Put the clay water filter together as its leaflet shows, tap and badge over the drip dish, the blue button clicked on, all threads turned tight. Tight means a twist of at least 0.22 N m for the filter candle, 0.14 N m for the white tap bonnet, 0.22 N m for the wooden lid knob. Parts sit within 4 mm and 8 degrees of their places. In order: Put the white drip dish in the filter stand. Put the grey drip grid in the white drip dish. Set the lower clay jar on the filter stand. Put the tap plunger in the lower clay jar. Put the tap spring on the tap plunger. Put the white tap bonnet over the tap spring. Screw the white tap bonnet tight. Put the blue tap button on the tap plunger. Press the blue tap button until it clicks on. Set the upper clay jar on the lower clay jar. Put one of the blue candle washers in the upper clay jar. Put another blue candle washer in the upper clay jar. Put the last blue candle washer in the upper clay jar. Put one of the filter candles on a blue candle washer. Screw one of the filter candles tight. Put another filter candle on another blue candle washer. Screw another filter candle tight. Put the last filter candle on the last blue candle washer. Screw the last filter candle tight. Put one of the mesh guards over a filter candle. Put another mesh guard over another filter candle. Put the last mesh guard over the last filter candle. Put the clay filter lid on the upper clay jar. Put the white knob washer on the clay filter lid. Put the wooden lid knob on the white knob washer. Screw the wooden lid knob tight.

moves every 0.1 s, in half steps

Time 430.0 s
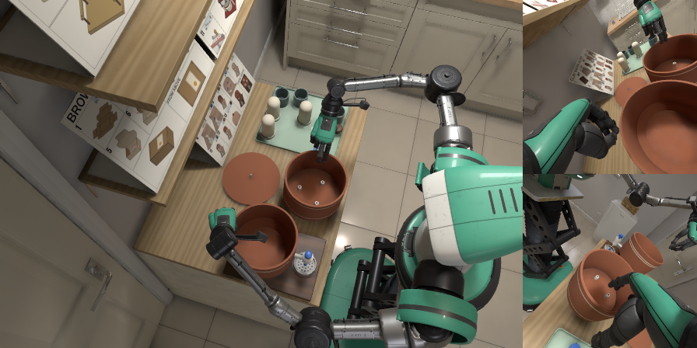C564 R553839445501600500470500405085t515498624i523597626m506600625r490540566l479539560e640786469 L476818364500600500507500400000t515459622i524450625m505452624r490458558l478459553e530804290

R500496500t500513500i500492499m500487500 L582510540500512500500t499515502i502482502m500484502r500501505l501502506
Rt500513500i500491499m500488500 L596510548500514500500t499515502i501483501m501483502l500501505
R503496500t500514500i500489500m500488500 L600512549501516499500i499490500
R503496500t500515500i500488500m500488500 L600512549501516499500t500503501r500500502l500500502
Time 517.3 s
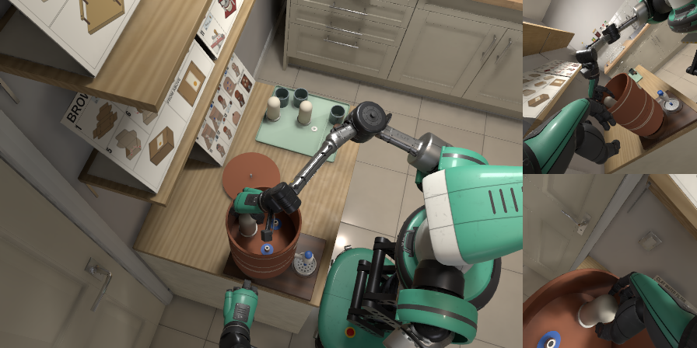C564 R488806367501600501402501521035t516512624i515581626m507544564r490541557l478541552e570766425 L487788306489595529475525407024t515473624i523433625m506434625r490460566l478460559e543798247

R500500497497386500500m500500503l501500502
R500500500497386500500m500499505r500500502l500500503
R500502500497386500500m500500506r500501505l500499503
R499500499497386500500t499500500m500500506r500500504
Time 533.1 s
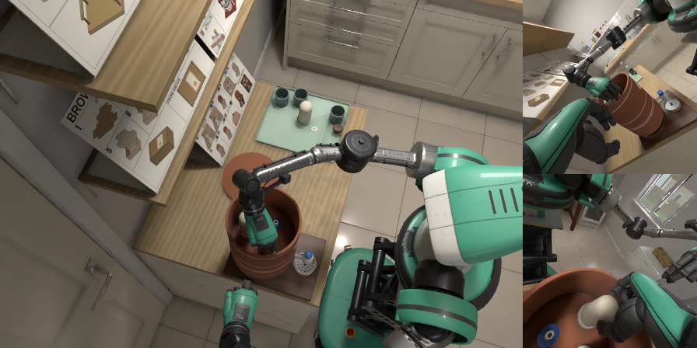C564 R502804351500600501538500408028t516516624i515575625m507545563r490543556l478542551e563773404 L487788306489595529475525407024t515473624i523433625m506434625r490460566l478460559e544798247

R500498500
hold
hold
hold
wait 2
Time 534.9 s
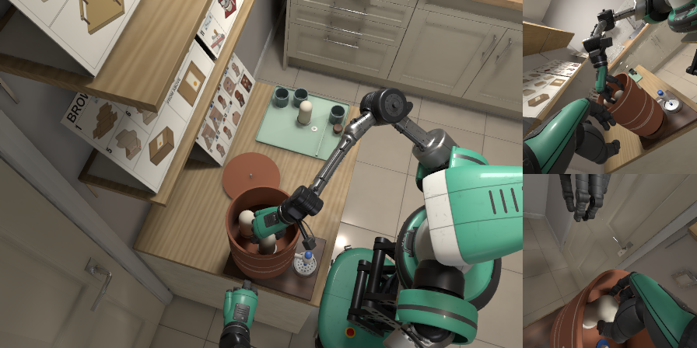C564 R502804351500600500401500489029t515516624i515575626m507545563r490543556l478542551e579748423 L487788305489595529475525407024t515473624i523433625m506434625r490460566l478460559e544798247

R500498503500612503500e501450402
R500496503501604501500
R500498503500592500500t500514498i501487498e482502419
R500498503500562500500t500505499i500495499e477518455
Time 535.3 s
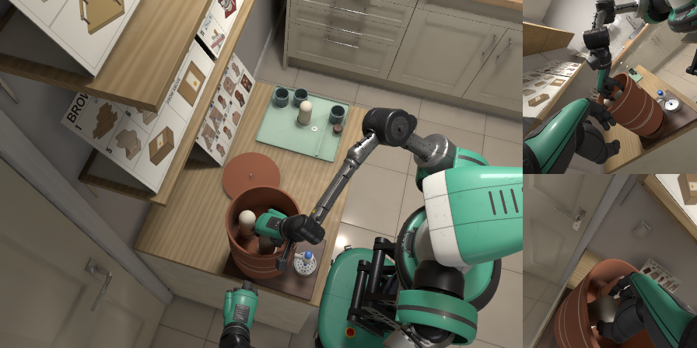C564 R502805351500600500416500555029t515516624i515575626m507545563r490543556l478542551e577742405 L487788305489595529475525407024t515473624i523433625m506434625r490460566l478460559e543798247

Rt501500500i500501500e483520492
R501498501500476500500t500499500i500502500e493518535
R503500500500434500500t500499500i500502500
R503500500499406499500t500499500i500503500
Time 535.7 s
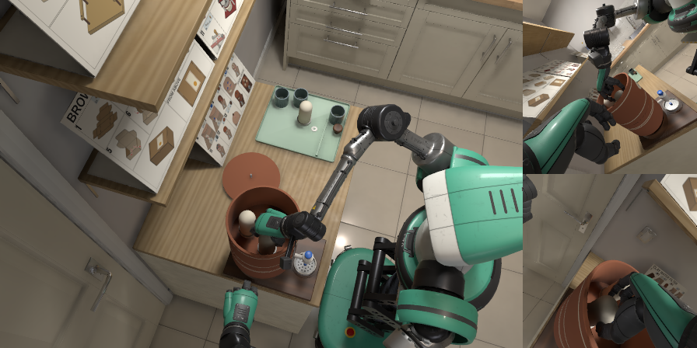C564 R502804351500600500406500534033t516514624i515578626m507545563r490543556l478542551e575746410 L487788305489595529475525407024t515473624i523433625m506434625r490460566l478460559e544798247

R503500500499394499500t499496500i500505500m500500501r500500501l500500501e514528596
R501502499499388499500t500498500m500499505r500497503l500498504
R500502497500386500500m500498507r500498506l500499503
R500502497497386500500m500499508r500500504l500499504
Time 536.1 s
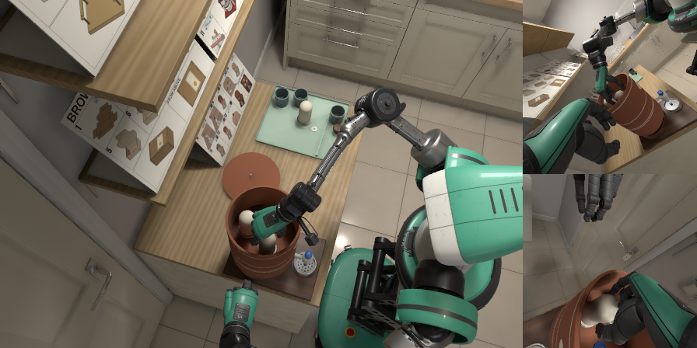C564 R502804351500600501409501459036t515511624i515582626m507543569r490541560l478541554e576754427 L487788306489595529475525407024t515473624i523433625m506434625r490460566l478460559e544798247

R500500497497388500500m500500506r500500503
R500500500497390500500r500500502l501498504e469594509
R501500499499388499500r500500502
R501500499499388499500m500500501r500500502l501499503
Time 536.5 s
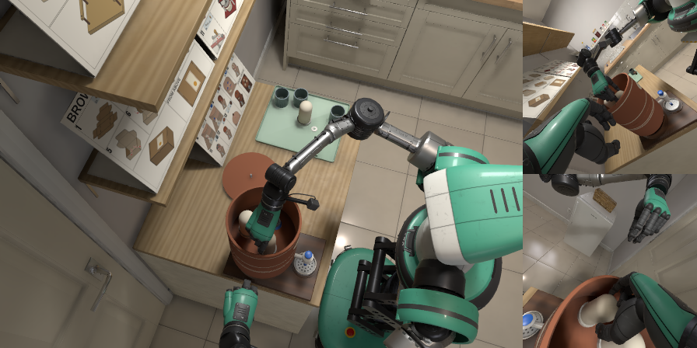C564 R502804351500600501464501407036t515511624i515582626m507544573r490541563l478539558e571772429 L487787306489595529475525407024t515473624i523433625m506434625r490460566l478460559e544797247

R500502497499386499500t500502500i500499500r500499503
R500498497499394501500t500505500i500496500
R501498499499404501500e467488385
R501498499500438500500t500504500i500495500
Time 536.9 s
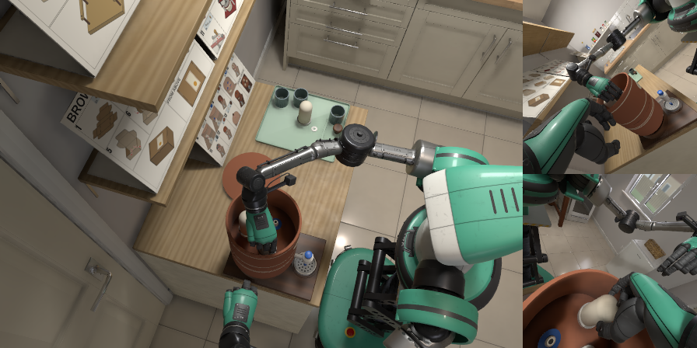C564 R502805351500600499533499406031t516515624i515579626m507543574r490540566l479539559e563776411 L487788306489595529475525407024t515473624i523433625m506434625r490460566l478460559e544798247

R501498499501478501500t499499500i500495500
R500496500501524501500t499501500i500498500
R500498503501560501500t499508499i500493499m500500499r500500499l500500499
R501500504500588500500t501515498i501488498m500500497r500500497l501500497e533490609
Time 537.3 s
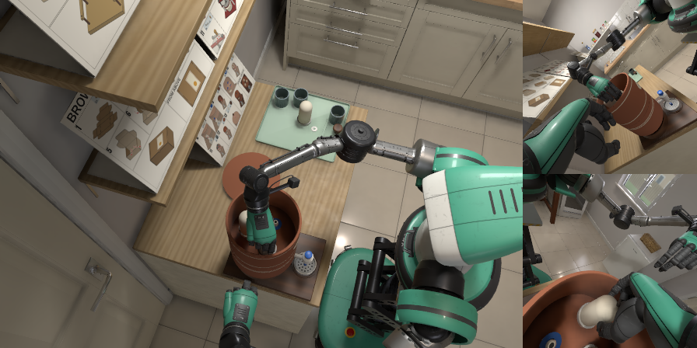C564 R502804351500600500511500401029t514515624i515576626m507544573r490540565l479539559e564776413 L487788305489595529475525407024t515473624i523433625m506434625r490460566l478460559e544798247

R500500503500604500500t502517498i501485497
R501500501500612500500t503517498i502483497m500500497r500500497
R501500501500612503500m500500497r500500497l501500497
R501500501500610503500m500500497e541424530
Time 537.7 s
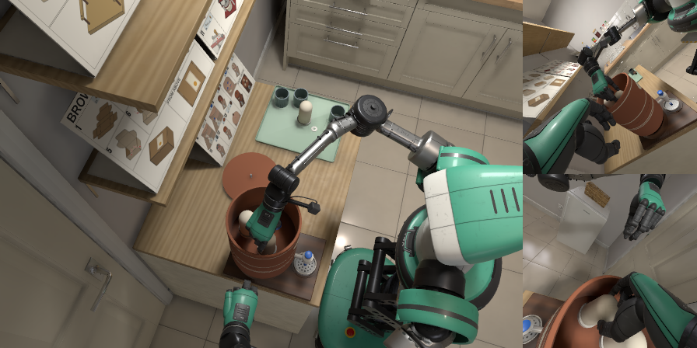C564 R502804351500600501439501420028t515517624i515576626m507544569r490540561l479539555e572769430 L487788306489595529475525407024t515473624i523433625m506434625r490460566l478460559e544798247

R500500500499610501500m500500497r500500497
R501498501499610501500m500500497r500500497l500500498
R500498500501612501500
R500498500501612501500m500500497r500501498l500501498e501434425
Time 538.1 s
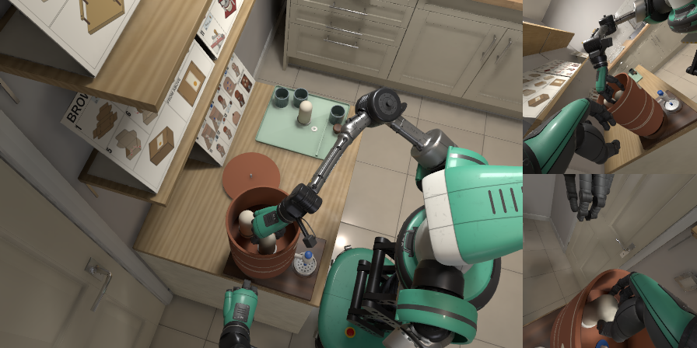C564 R502805351501600500401501485028t515517625i515576626m507544566r491540558l479539553e577753426 L487788306489595529475525407024t515473624i523433625m506434625r490460566l478460559e543798247

R500498500501612501500
R500498500503608503500e490464402
R500496500503598503500t502514498i501484497m500501499r499501499
R500496500503570503500t501507499i500493499e484502436
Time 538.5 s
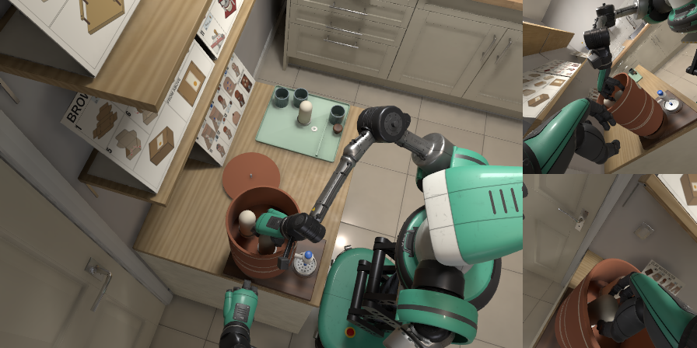C564 R502805351500600499415500553028t515517625i515576626m507544564r490541557l479540552e575746409 L487788305489595529475525407024t515473624i523433625m506434625r490460566l478460559e544798247

R500496500501534501500t500499500i500501500m500500501r500499500
R499498501500486500500r501499501e490520521
R500498503500444500500t501498500i501501500
R500500503500412500500t501498500i501502500
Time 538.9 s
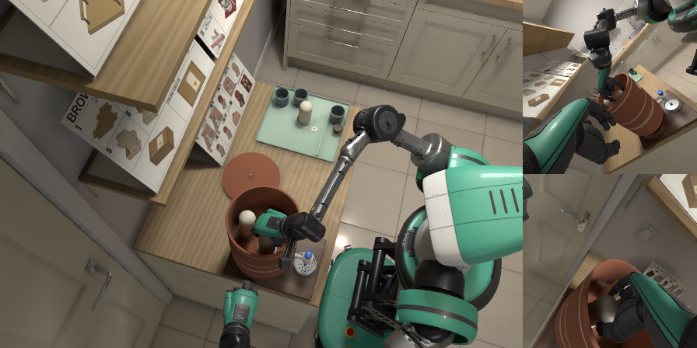C564 R502805351500600500407500537032t516514625i515578626m507544565r491540558l479540552e573749411 L487788305489595529475525407024t515473624i523433625m506434625r490460566l478460559e544798247

R501500501500396500500t500497500i501504500
R501502501500390500500t500497500i500504500m500499504r499499502l500500503e513542586
R500500500500388500500m500500506r499501505l500499503
R501500499500388500500i499501500m500500506r499501505l499501504
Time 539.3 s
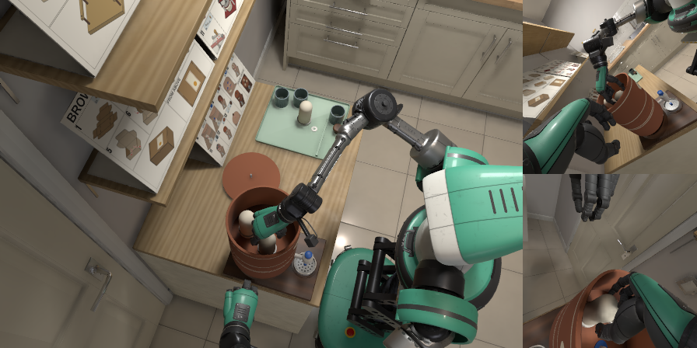C564 R502805351500600501407501462036t516512625i516582626m507543569r490540561l479539555e575757428 L487788306489595529475525407024t515473624i523433625m506434625r490460566l478460559e544798247

R499500499499390499500m500500505r500500503l500499504
R500502500499390499500r500500502l500499504e480572508
R499500499499388499500m500500502r500500502
R500500500499388501500t499501500r500500502
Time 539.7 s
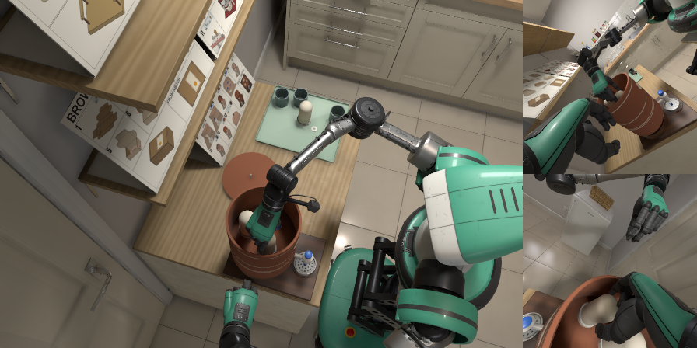C564 R502804351500600501460501408037t516511625i515582626m507543573r490540564l478539559e571771430 L487788306489595529475525407024t515473624i523433625m506434625r490460566l478460559e544798247

R501500499499388499500t499500500m500500501r500500502
R501500499500392500500t499505500i500496500e460514401
R500500497500400500500e467490383
R501498499500428500500i500495500
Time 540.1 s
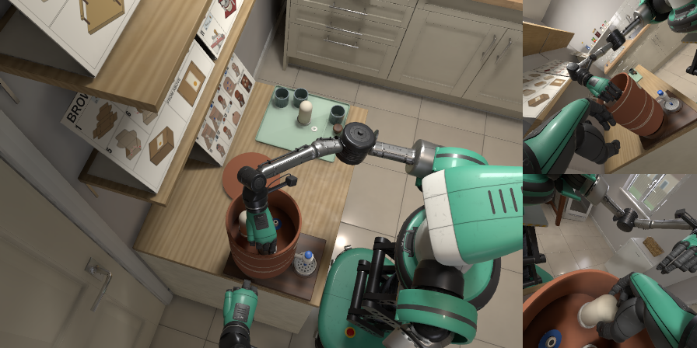C564 R502805351500600499531499405031t515515625i515579626m507543574r490540566l478539559e564776412 L487788306489595529475525407024t515473624i523433625m506434625r490460566l478460559e543798247

R501498499500466500500t500504500i500495500e496484448
R501494501501490501500t500501500i500498500
Rt500506499i501494499m500500499r500500499
Rt501512498i502488498m500500497r500500497l501501498
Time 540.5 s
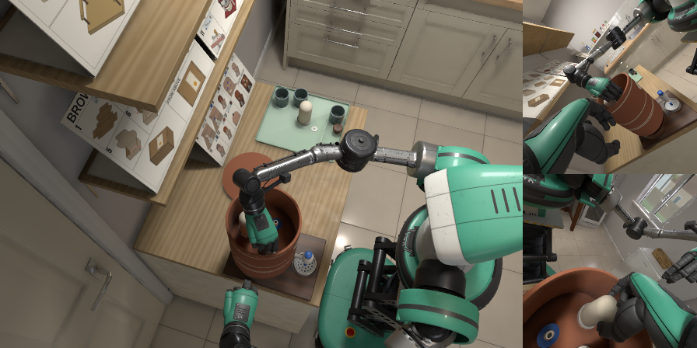C564 R502804351500600499539500408029t514515624i515576626m507543574r490540565l478539559e563773405 L487788306489595529475525407024t515473624i523433625m506434625r490460566l478460559e544797247

Rt502516497i502484497l501501497
R499500501501522501500m500500497r500500497
R500500500501556501500t501517497i501483497m500500497r500500497l501500498e516498583
R501500501500588500500t501517497m500500497r500500497l500500498
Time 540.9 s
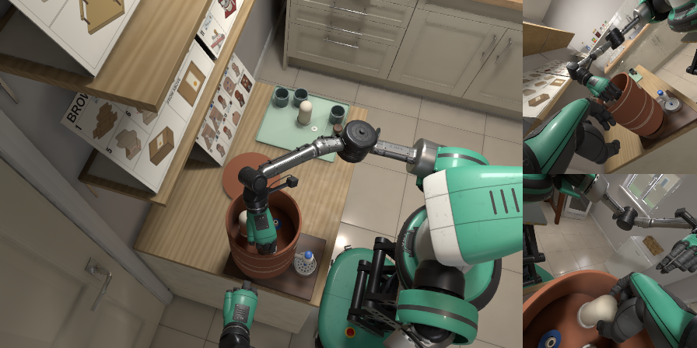C564 R502805351499600501523501403028t515516624i516575625m507543570r490540562l479540556e564773412 L487788305489595529475525407024t515473624i523433625m506434625r490460566l478460559e544798247

R500500503500604500500i501484497m500500497r500500497l500500498e544474606
R499500501499610501500m500500497r500500497l500500498
R499500501499612501500e550436561
R500500503499610501500m500500497r500501498l500501498
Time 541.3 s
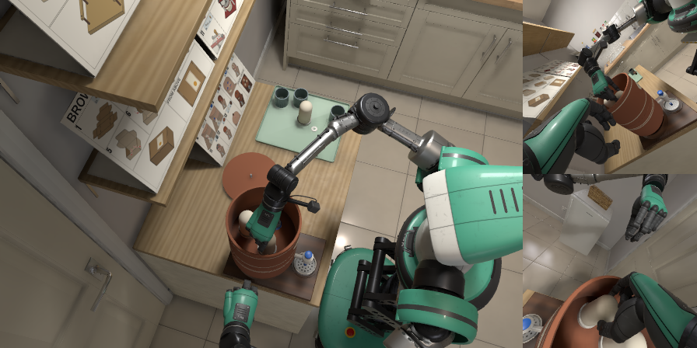C564 R502805351500600500442500419028t515517624i515576625m507543566r490540558l479540553e573766430 L487788306489595529475525407024t515473624i523433625m506434625r490460566l478460559e544798247

R500500503500608500500e541404493
R500500500501608501500
R500498500501612501500t502516498m500501498r499501499l500501499
R500498503501614501500
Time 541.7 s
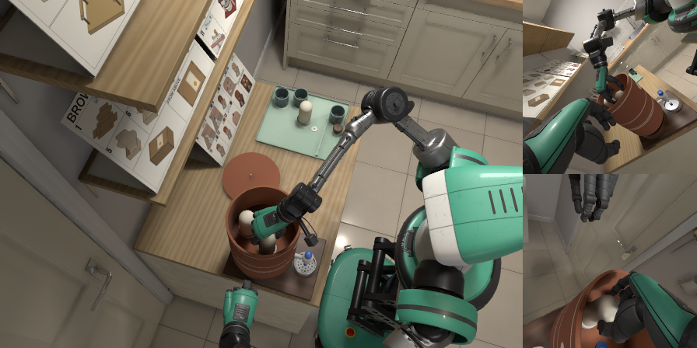C564 R502805351500600499402500481028t515517624i515576625m507544563r490541557l478541552e580747424 L487788306489595529475525407024t515473624i523433625m506434625r490460566l478460559e543798247

R500498503501614501500e504442400
R499498501501608501500m500501500r500501499
R500498500501600501500e479498411
R500498500501576501500t501508499i501491499e470524445
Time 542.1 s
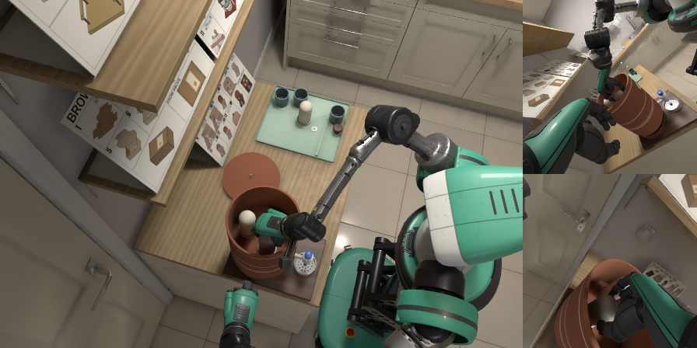C564 R502805351500600500414500551029t515517624i515576625m507545563r490542556l478541551e579740406 L487788305489595529475525407024t515473624i523433625m506434625r490460566l478460559e544798247

R500498500500540500500t500501500i500501500m500499500r500499500
R501498501500494500500t500499500e489520520
R501498501501450499500t501499500i500502500
R500500503501418499500t500498500i500502500
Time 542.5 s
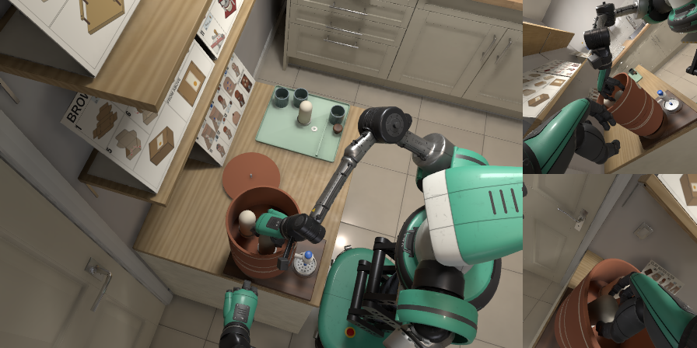C564 R502805351500600500409500540032t516514625i515578626m507544563r490541556l478541551e576745408 L487788305489595529475525407024t515473624i523433625m506434625r490460566l478460559e544798247

R500500500500398500500t500498500i500502500
R500502500499390499500t500497500i500504500m500500504r500499502l500500502e510540595
R500500500499386499500i500503500m500500506r500499506l500499503
R501500499497388500500t499499500m500501507r500499505l501498506
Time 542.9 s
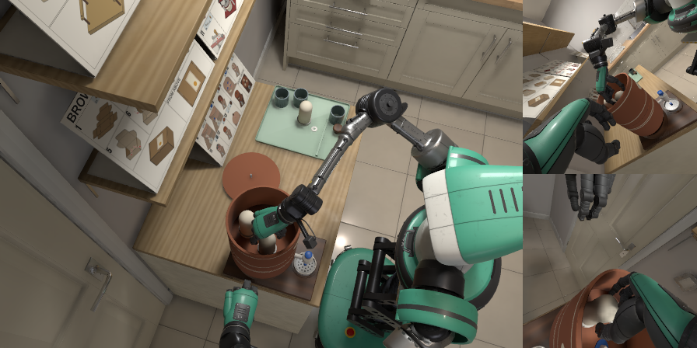C564 R502805351501600501403501475036t516512625i515581626m507544566r490540559l478541553e577752426 L487788306489595529475525407024t515473624i523433625m506434625r490460566l478460559e544798247

R501500499499390501500m500500506
R499502499499390501500m500499505r500500502l500500503e472596520
R499502499499388499500r500500502l500500502
R500502500499388499500r500500502l500500502
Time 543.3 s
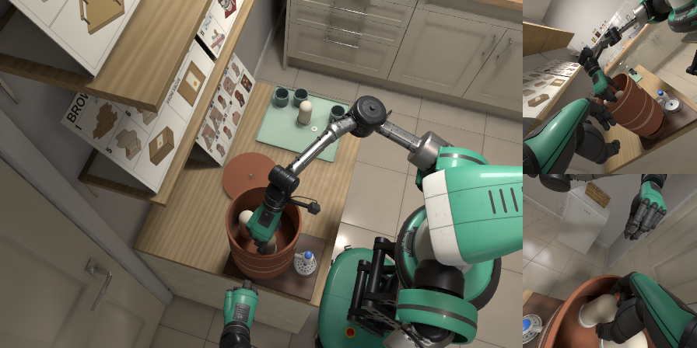C564 R502805351500600501456501410036t515512625i515582626m507543573r490540563l478540558e572770430 L487788306489595529475525407024t515473624i523433625m506434625r490460566l478460559e544798247

R501498499499386499500r500500502
R501500499500390500500t500505500i500495500m500501501r500500502
R503500497500398500500e467498388
R503498497500422500500i500495500
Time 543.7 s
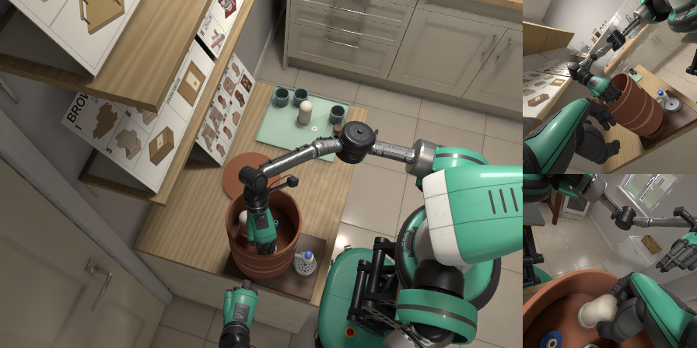C564 R502805351500600500528500404031t515515625i515578626m507544574r490540565l478539559e564776413 L487788306489595529475525407024t515473624i523433625m506434625r490460566l478460559e544798247

R501496499t500504500i500499500
R500500500501506501500t500504499i500495499
R499500501501546501500t500511498i501490498m500500497r500501498l500500498e513500566
R500502503501578501500t501517497i502484497r500500497l501500497
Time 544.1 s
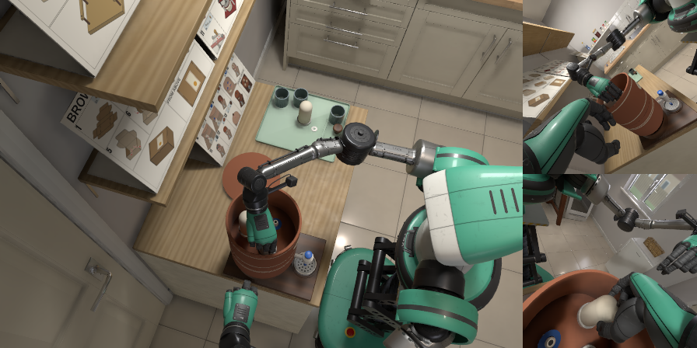C564 R502805351500600500518500402029t515516624i515576625m507544573r490540564l478540558e564775411 L487788306489595529475525407024t515473624i523433625m506434625r490460566l478460559e544798247

R500500503500600500500m500500497r500500497e535486606
R500498503500610500500t502516497i502484497m500500497r500500497l501501498
R501500501499612501500i501484497m500500497r500500497l500500498e547444569
R501500501500612503500t502516498m500500497l500500498
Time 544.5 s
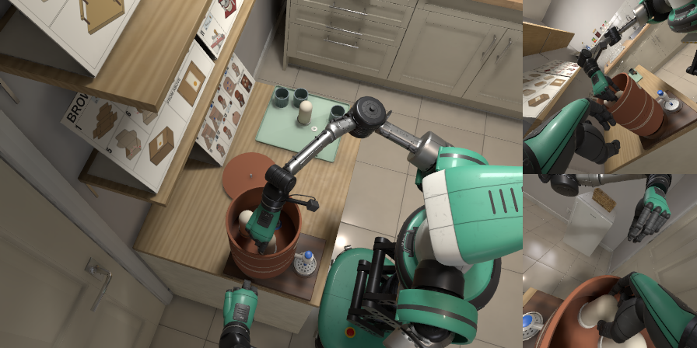C564 R502805351500600501454501411028t515517624i516576625m507544569r490540561l479540555e571770429 L487788306489595529475525407024t515473624i523433625m506434625r490460566l478460559e544798247

R501498501500610503500m500500497r500500497l500500498
R500498500499608501500
R500498500499610501500m500500497r500501497l500501498e517418455
R501498501501612501500
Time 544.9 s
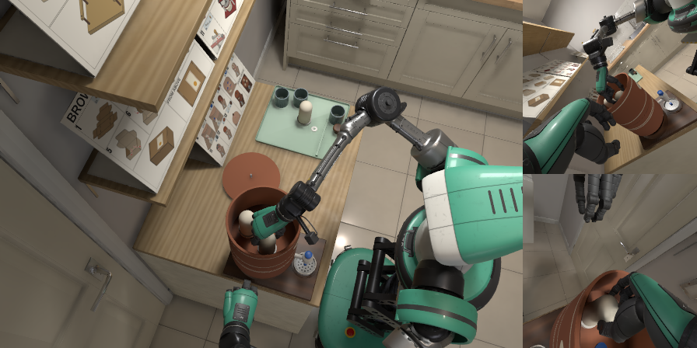C564 R502805351501600499403501477028t515517624i515576625m507544566r490540558l479541553e577754428 L487788306489595529475525407024t515473624i523433625m506434625r490460566l478460559e543798247

R500498503503614503500t503516497m500500497l500501498
R499498501503610503500m500501498r499501499e491458404
R499496501501602501500
R500496500501582501500t501509499i501490499r500501500
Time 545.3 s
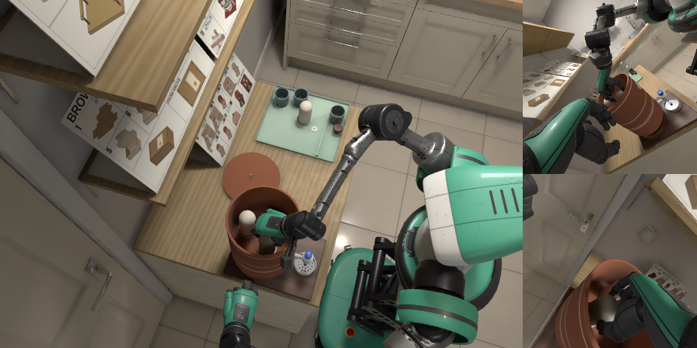C564 R502805351500600499412501548028t516517624i515576625m507545563r490541557l478541551e576745410 L487788305489595529475525407024t515473624i523433625m506434625r490460566l478460559e544798247

R500496500501548501500t500502500i500498500m500499501r501500500e486512460
R500496500501506501500t500499500i500501500l500500501e486522503
R500498503501460499500t500499500i500501500r500499500e496522547
R500498503501424499500t500498500i500502500
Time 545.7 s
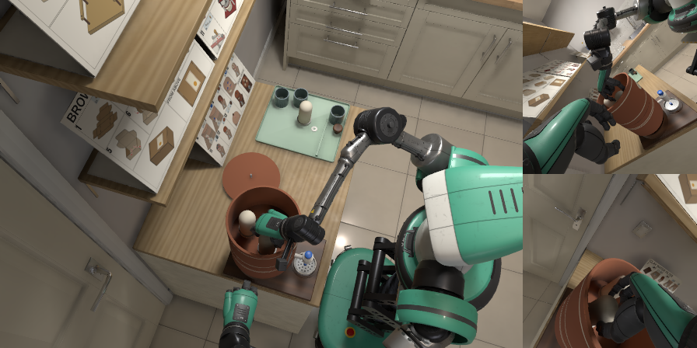C564 R502805351500600500410500543031t516515625i515578625m507544564r491541557l478541552e573748409 L487788305489595529475525407024t515473624i523433625m506434625r490460566l478460559e544798247

R501500501500400500500t500498500i500502500
R501500501500390500500t500497500i500503500e514536593
R501502501500386500500m500500503r500500502l500500501
R500502500499388499500m500500506r500499505l501499504
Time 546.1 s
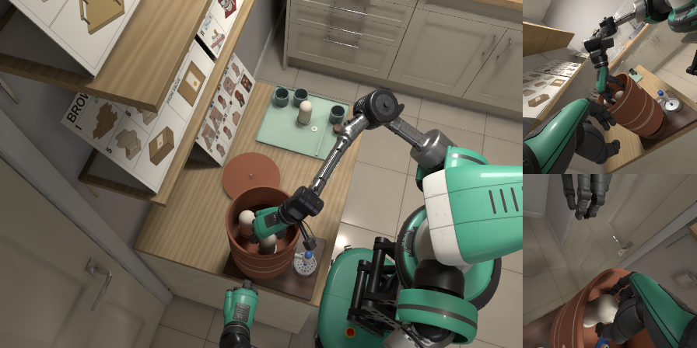C564 R502805351500600501402500479035t516512625i515581625m507544565r490541557l478541552e576755426 L487787306489595529475525407024t515473624i523433625m506434625r490460566l478460559e544798247

R499502499499390499500i500501500m500500506l500499503e493570544
R499500499497390500500t499500500m500500506l501498505
R500500497497390500500r500500502
R500500500499392499500m500500503r500500502
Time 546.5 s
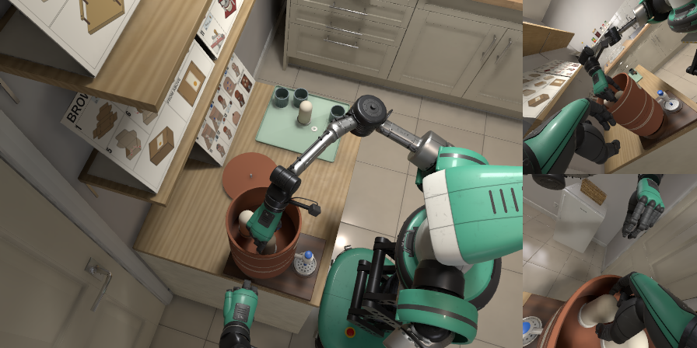C564 R502805351500600500452501412036t515512625i515581625m507544573r490540563l479539558e572770431 L487788306489595529475525407024t515473624i523433625m506434625r490460566l478460559e544798247

R501500499500390500500r500500502l500500502e460544438
R501500499500390500500t500503500i500497500r500501503
R500500497499396501500t500505500i500495500
R501500499499412499500i500495500e476486388
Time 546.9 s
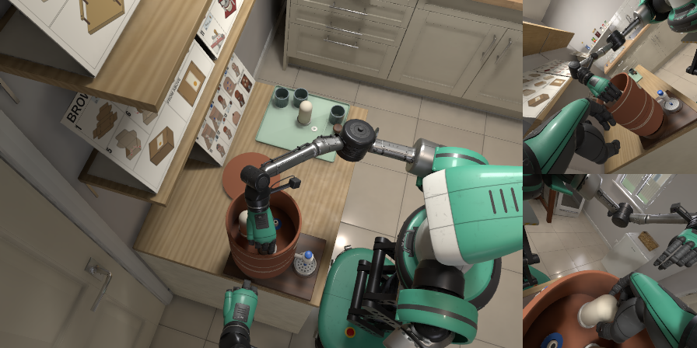C564 R502805351500600499524499403031t515515625i515578625m507544574r491540566l479539560e564777415 L487788306489595529475525407024t515473624i523433625m506434625r490460566l478460559e544798247

R501498499500448500500t500504500i500495500
R500496500501480501500i501497500
R501500501t500509499i501492499m500500498r500500498l500500498
Rt500516498i502487498m500500497r500500497l501500497
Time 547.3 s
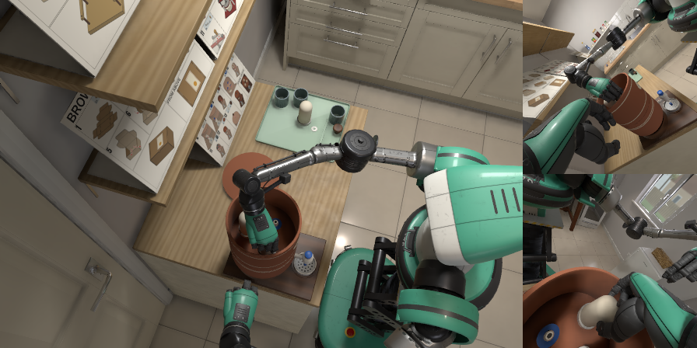C564 R502805351500600499539499408029t515515625i515576625m507544573r491541565l478539559e563774405 L487788306489595529475525407024t515473624i523433625m506434625r490460566l478460559e544797247

R499500501501508501500t501516497i502485497m500500497
R500500500501538501500t501517497i502483497m500500497r499500497l501501497
R500500500501572501500m500500497r499500497e523496599
R500500503500596500500m500500497l500500498
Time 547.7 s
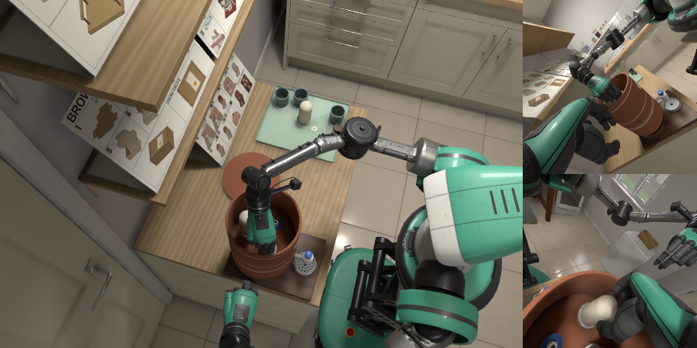C564 R502805351499600501515501401028t515516624i516575625m507544569r490541561l479540555e565774415 L487788305489595529475525407024t515473624i523433625m506434625r490460566l478460559e544798247

R500500503499606501500t501518497m500500497r500501497l500500498e542470596
R500498503499610501500
R500500503499610501500t502517497m500500497r500501497l500501498e545428545
R500500503499608501500
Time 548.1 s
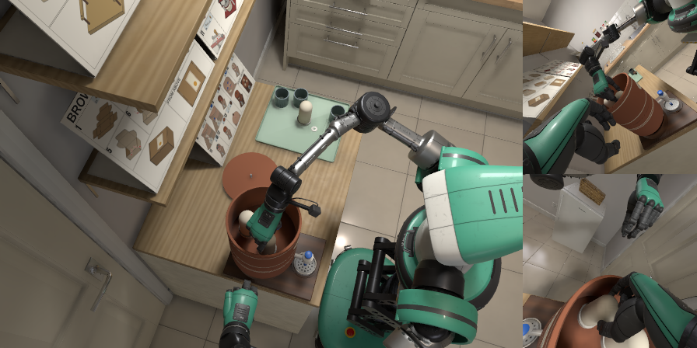C564 R502805351500600500436500424028t515517624i515576625m507544565r490541558l478540553e573765431 L487788306489595529475525407024t515473624i523433625m506434625r490460566l478460559e544798247

R500498503500606500500m500500497r500501498l500501498
R500498500501608501500
R500498500501612501500e516416431
R500498503501614501500m500501499r500501499l500501499
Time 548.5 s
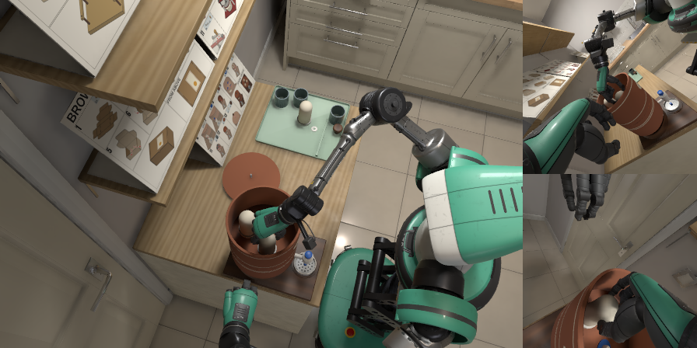C564 R502805351500600499401500489028t515517624i515576625m507544563r490542557l478541551e579748424 L487788306489595529475525407024t515473624i523433625m506434625r490460566l478460559e543798247

R500496503501612501500e497450398
R499496501503606500500
R500496500503594500500t501513498i501486498e479502414
R501496501501562501500t500505499i500495499e477518452
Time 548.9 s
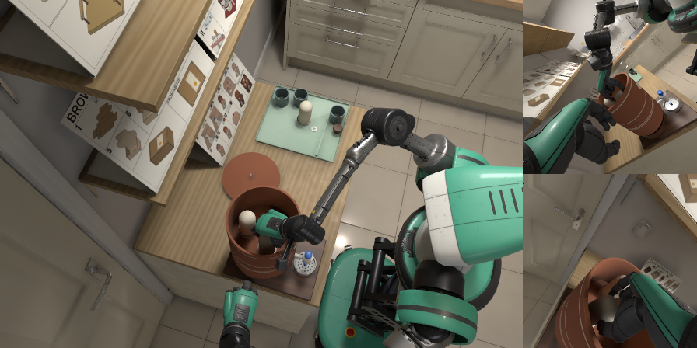C564 R502806351500600500413500550029t515517624i515576625m507545563r490543556l478542551e577743406 L487788305489595529475525407024t515473624i523433625m506434625r490460566l478460559e543798247

R501496501501524501500t500499500i500501500e483520489
R500498503500476500500i500501500
R500498503500436497500t500499500i500502500
R501500501500406497500t500499500i500502500
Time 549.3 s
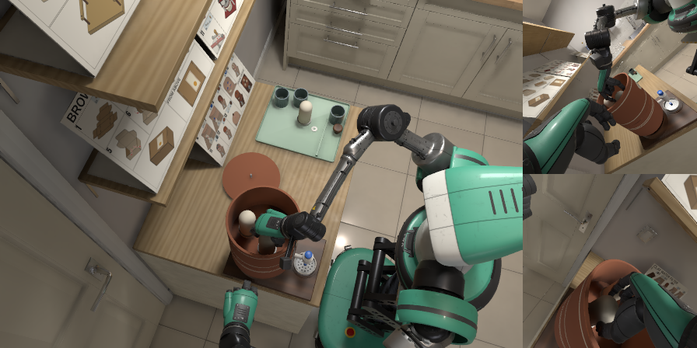C564 R502805351500600500406500535032t516514624i515578626m507545563r490543556l478542551e575746410 L487788305489595529475525407024t515473624i523433625m506434625r490460566l478460559e544798247

R501500501500392500500t499496500i500504500
R500502500500388500500
R500502500500386500500t500498500m500499504r500498502l500499501e503560576
R501502499499388499500m500498507r500499504l501498505
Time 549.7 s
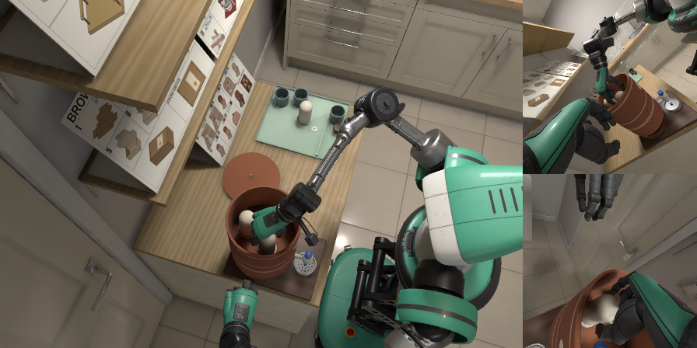C564 R502805351500600501409501459037t515511624i515581626m507544565r490542557l478541551e576755427 L487788306489595529475525407024t515473624i523433625m506434625r490460566l478460559e544798247

R500500497497390500500m500499508r500497505l500499503e480588534
R499500499497390500500m500500506r500499506l501498505
R500502500499388499500m499501505l501499504
R500500500499386499500r500501503
